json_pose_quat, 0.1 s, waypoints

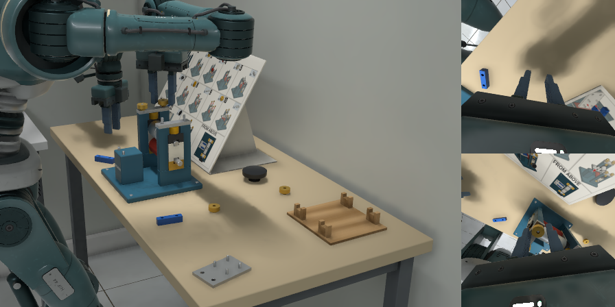R 332 -20 177, 0 0 -100, 72 -69 0, 32. L 275 206 49, -1 0 -100, 77 64 -1, 30. Base. Camera -207 -1340 576, 45 82 -35, 88 -48 1
{"right": {"position": [0.332, -0.020, 0.177], "rotation": [0.001, -0.920, -0.393, 0.000], "gripper": 0.032}, "left": {"position": [0.275, 0.206, 0.049], "rotation": [0.002, -0.426, -0.905, 0.002], "gripper": 0.030}, "base": [0.000, 0.000, 0.000]}

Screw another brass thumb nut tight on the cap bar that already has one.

{"right": {"rotation": [0.002, -0.630, -0.776, 0.003]}, "left": {"position": [0.276, 0.206, 0.049]}, "base": [0.001, 0.001, 0.000]}
